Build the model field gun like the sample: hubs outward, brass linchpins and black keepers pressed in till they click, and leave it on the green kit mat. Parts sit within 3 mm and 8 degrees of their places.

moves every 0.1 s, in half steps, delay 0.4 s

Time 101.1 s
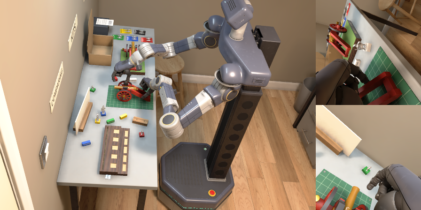C543 R477803615495600499400495500031t515515624i515579626m507544575r490540566l479539559e543788676 L510820610451587499502500400026t515481624i516426625m507455563r490457556l478458551e540771508

R500496460 L502508499t506461487
R501508475
R501516489
R502520499
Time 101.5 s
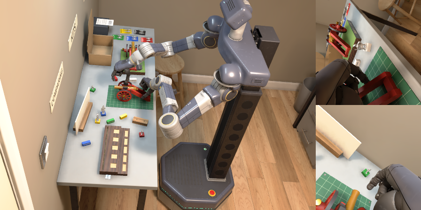C543 R477801612494600500400494500033t515514625i515579626m507544575r490540566l479539559e540786674 L510820610451587499502500400026t515482624i516427625m507455563r490457556l478458551e540771508

R503522501
R503524501
R501532502
R501536502t500500501
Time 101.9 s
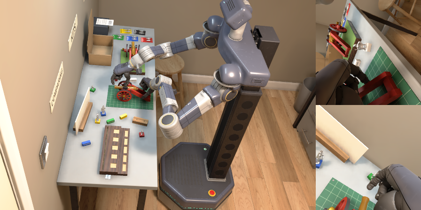C543 R477802606493600500400493501033t515514624i515579626m507544575r490540566l479539559e538785670 L510820610451587499502500400026t515482624i516427625m507455563r490457556l478458551e540771508

hold
R501528502
R501518502
R501506502
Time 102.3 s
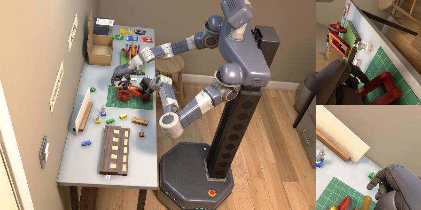C543 R477803606493600499400493501032t515514624i515579626m507544575r490540566l479539559e539786670 L510820610451587499502500400026t515481624i516426625m507455563r490457556l478458551e540771508

R501494502t501500501
R502484493e494490500
R502476479499500504500e484480488
R499484465 Lt506461486
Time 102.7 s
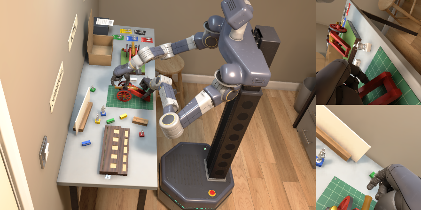C543 R477803606495600499400495501032t515515624i515579626m507544575r490540566l479539559e539786670 L510820610451587499502500400026t515482624i516427625m507455563r490457556l478458551e540771508

R498500453
R498516459
R499526477
R502524493
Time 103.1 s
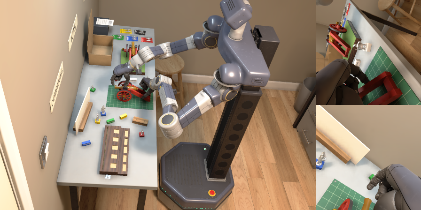C543 R477801604494600500400494501032t515515625i515579626m507544575r490540566l479539559e537784669 L510820610451587499502500400026t515482624i516427625m507455563r490457556l478458551e540771508

hold
hold
R500500500
hold
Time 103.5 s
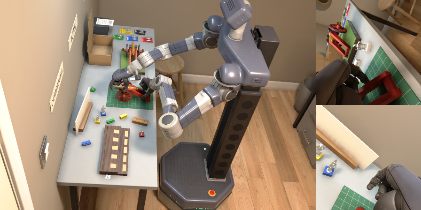C543 R476803595493600500400493501032t515515625i515579626m507544575r490540566l479539559e535784663 L510820610451587499501500400026t516481624i516426625m507455563r490457556l478458551e540771508

hold
R518504503501500496500
R535512504500500492500
R537522505500500492500
R534528508501500491500 Lt507461486
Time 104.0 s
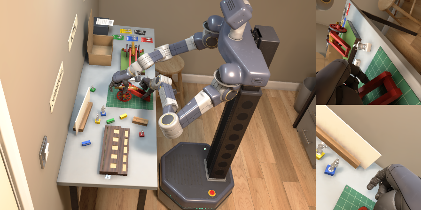C543 R476805595493600499400493501032t515515625i515579626m507544575r490540566l479539559e536784663 L510820610451587499501500400026t516481624i516426625m507455563r490457556l478458551e540771508

R521524512
R509516516e509506514
R503508516
R500502515
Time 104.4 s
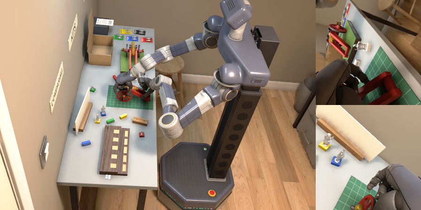C543 R482809596498600500400498501032t515515625i515579626m507544575r490540566l479539559e538787663 L510820610451587499501500400026t516481624i516426625m507455563r490457556l478458551e540771508

R501500510t499500499
R501500502
R501496489t498499499
R498490480
